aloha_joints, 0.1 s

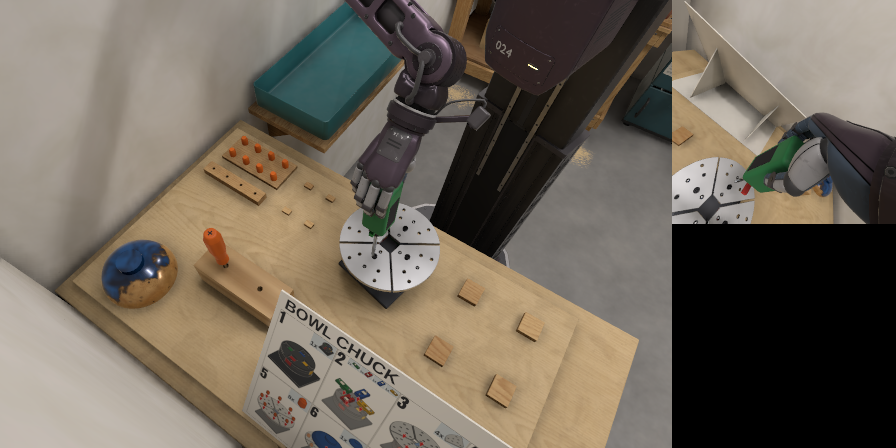R joints 109 20 -105 113 66 -69 86, 481 49 321, 0 0 -100, 97 25 0, 36, tips 14 15 104, 18 64 105, 4 64 106, -10 64 102, -23 59 92. Torso joints 801. Base. Camera 782 266 854, -35 -38 -86, -75 66 2
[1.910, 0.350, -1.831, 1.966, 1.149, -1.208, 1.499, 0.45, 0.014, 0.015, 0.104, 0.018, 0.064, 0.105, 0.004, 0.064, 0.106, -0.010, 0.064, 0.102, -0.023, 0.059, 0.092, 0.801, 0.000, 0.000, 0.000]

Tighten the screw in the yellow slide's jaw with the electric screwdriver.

[1.908, 0.341, -1.834, 1.983, 1.143, -1.216, 1.525, 0.27, 0.014, 0.047, 0.093, 0.018, 0.045, 0.100, 0.003, 0.052, 0.102, -0.010, 0.059, 0.101, -0.023, 0.059, 0.092, 0.802, 0.000, 0.000, 0.000]
